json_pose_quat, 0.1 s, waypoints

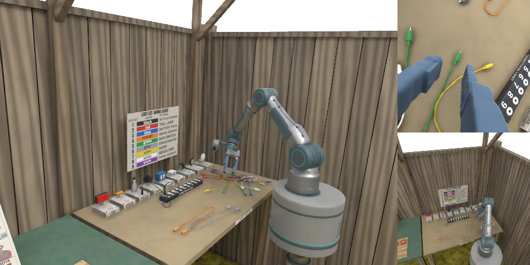R 512 -134 957, -12 60 -79, 89 42 19, 34. Base. Camera -196 1503 1619, 48 -85 -23, -87 -50 5
{"arm": {"position": [0.512, -0.134, 0.957], "rotation": [0.213, -0.482, -0.815, -0.241], "gripper": 0.034}, "base": [0.000, 0.000, 0.000]}

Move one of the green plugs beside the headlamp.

{"arm": {"position": [0.511, -0.111, 0.927], "rotation": [0.298, -0.484, -0.764, -0.304]}, "base": [0.000, -0.001, 0.000]}
